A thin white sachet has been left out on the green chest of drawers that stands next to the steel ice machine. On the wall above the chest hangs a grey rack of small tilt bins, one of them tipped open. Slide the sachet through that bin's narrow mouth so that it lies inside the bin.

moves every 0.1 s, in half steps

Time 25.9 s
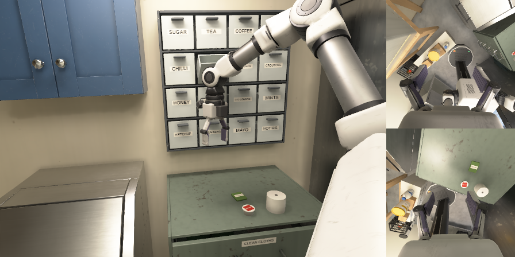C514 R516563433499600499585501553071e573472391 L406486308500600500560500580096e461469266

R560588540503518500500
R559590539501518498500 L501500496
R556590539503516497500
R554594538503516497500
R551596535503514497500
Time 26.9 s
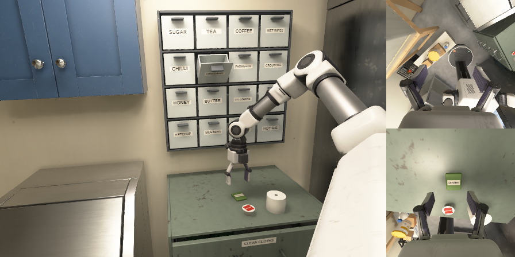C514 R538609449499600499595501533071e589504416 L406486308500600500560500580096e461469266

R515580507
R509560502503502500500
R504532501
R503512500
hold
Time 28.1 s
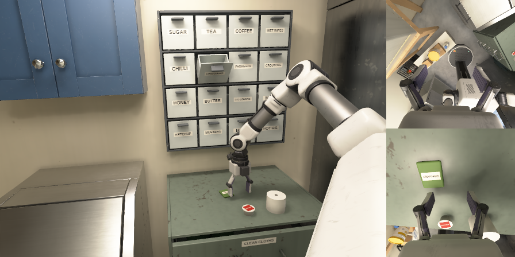C514 R540623451500600500595500531071e585510420 L406486308500600500560500580096e461469266

hold
hold
R485496508
R465496520500498500500
R443498531501494498500
R435504534
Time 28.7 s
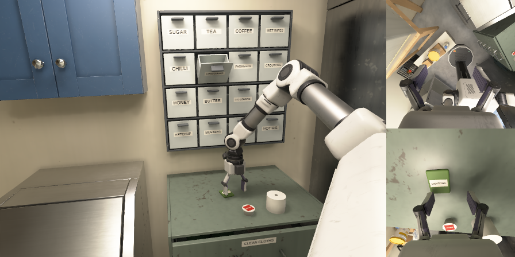C514 R536622453500600500595500532071e574510419 L406486308500600500560500580096e461469266

R453514525502496501500
R479522509
R500516500
hold
R503498497
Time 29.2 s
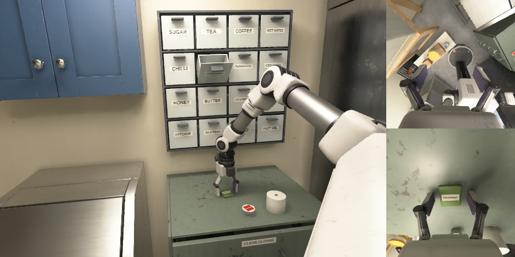C514 R528626458500600500594500534071e565513420 L406486309500600500560500580096e461469266

R501498496500500500500
hold
R500498497500500500460
R500496497500500500460
R503496497500500500460
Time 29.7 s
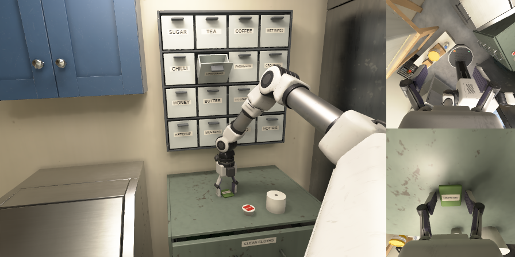C514 R528627458500600500594500534052e564513420 L406486308500600500560500580096e461469266

R503496497500500500460
R500500497500500500490
R500498497500500500490
R500498497500500500490
hold
hold
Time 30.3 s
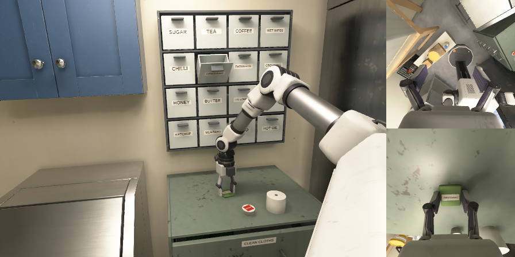C514 R528626458500600500594500534046e564513420 L406486308500600500560500580096e461469266

hold
hold
R502478494
R502456491
R502424486502500501500
R501400483503502500500
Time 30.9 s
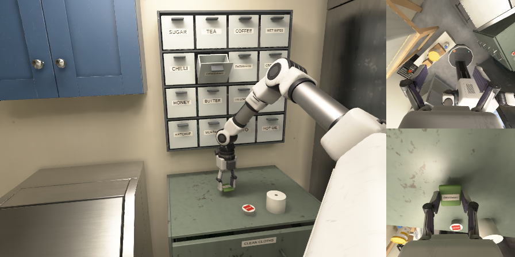C514 R528616457499600501594501534046e569508418 L406486309500600500560500580096e461469266

R500384482503502500500
R500378482503504500500
R499378483503504500500
R497378485504506501500
R497378485504506501500
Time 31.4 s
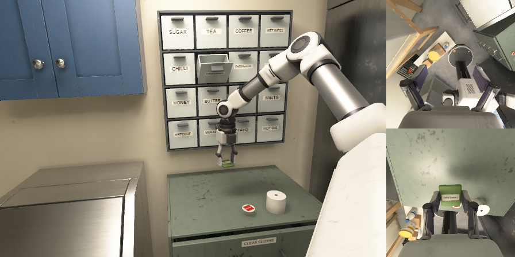C514 R527587453498600505595500531046e581493410 L406486308500600500560500580096e461469266

R499376486506506502500
R497376487507506501500
R496374486507506501500
R495374488507506501500
R495374491509506502500
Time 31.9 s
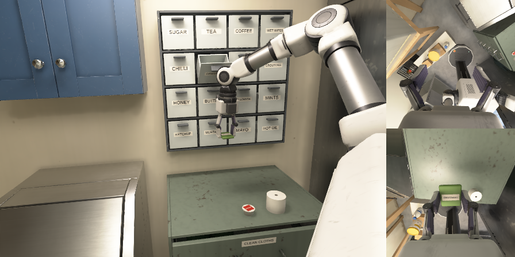C514 R526557451497599511597500526046e587479399 L406486308500600500560500580096e461469266

R494376492509506502500
R495376493509506502500
R494376495509508502500
R494374495512508502500
R491374498513506503500
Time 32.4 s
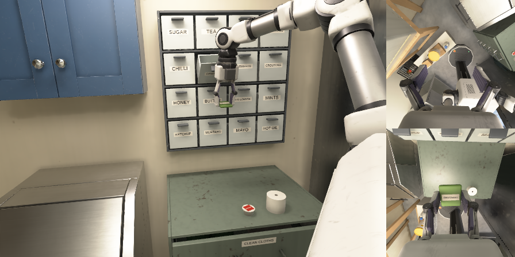C514 R525529450496598519598500520046e586469386 L406486308500600500560500580096e461469266

R492376501514506502500
R493376505514506502500
R492378509516506503500
R493376515519506503500
R492380522520504504500
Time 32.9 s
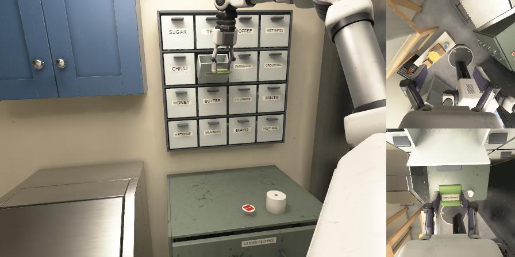C514 R523496453495594532599500515046e578464378 L406486308500600500560500580096e461469266

R490386531523502504500
R489398538524502502500
R492422540522500502500
R493448536517498501500
R496474523512498502500
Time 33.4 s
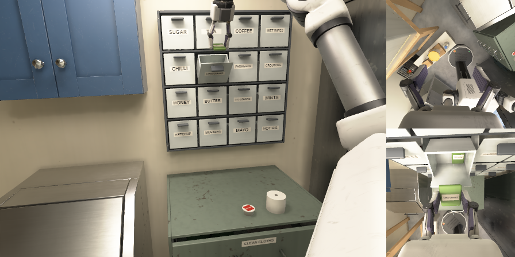C514 R521477462493588546599500515046e567466380 L405486308500600500560500580096e461469266

hold
R501496498
hold
hold
R499508507507500501500
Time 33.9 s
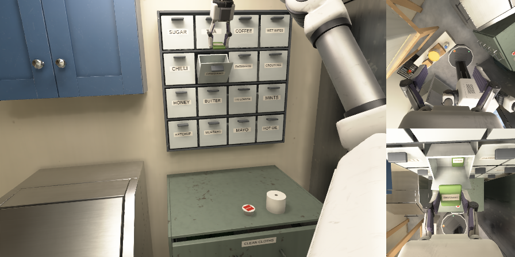C514 R521476463492587548599500515046e566466381 L406486308500600500560500580096e461469266

R498520522513500500500
R498532540522502502500
R496540551526502503500
R493550562527500505500
R492554566525498505500
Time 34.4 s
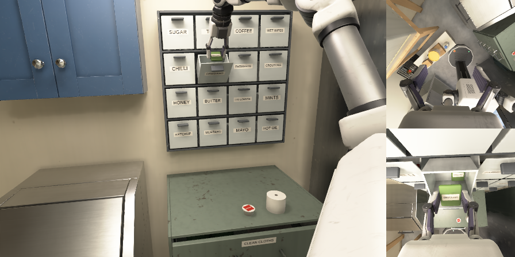C514 R520485474492578562599500514046e572466382 L406486308500600500560500580096e461469266

R492556566520500504500
R491556563516500503500
R492548553512500502500
R495536540
R497526529507500501500
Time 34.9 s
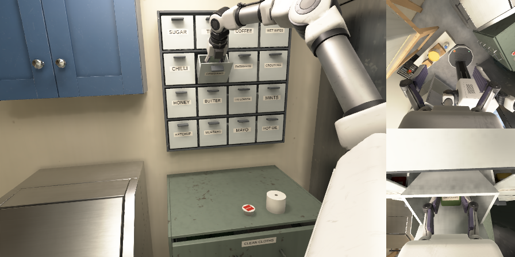C514 R518498490490571570599500514046e572471389 L406486309500600500560500580096e461469266

R497518519
R499510510
hold
hold
hold
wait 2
